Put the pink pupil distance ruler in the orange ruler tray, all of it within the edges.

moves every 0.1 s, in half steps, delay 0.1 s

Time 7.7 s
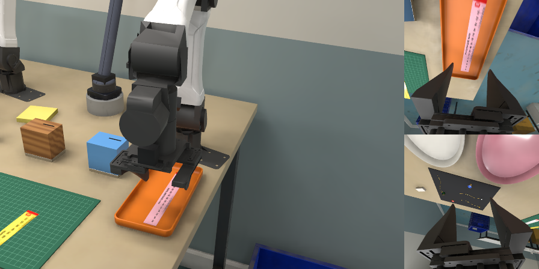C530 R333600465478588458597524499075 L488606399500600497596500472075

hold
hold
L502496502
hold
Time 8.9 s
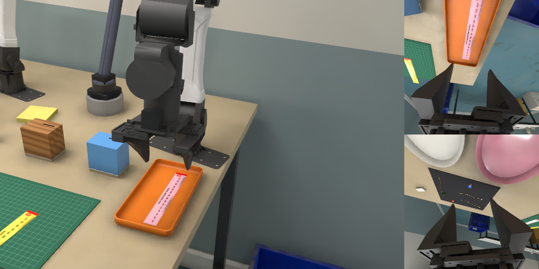C530 R333600465478588458597524499075 L488601399498599490596499472075

done
